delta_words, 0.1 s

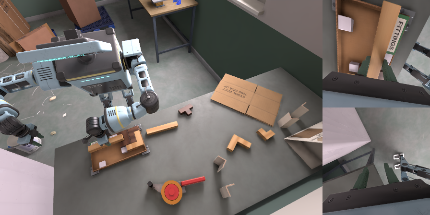R -799 829 351, -1 100 0, -20 0 98, 44. L -383 863 352, 0 100 0, -37 0 93, 34. Base. Camera 1731, -5 82 56, 100 6 0

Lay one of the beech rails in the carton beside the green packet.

R right 0 L down 2 close 34 B500500500
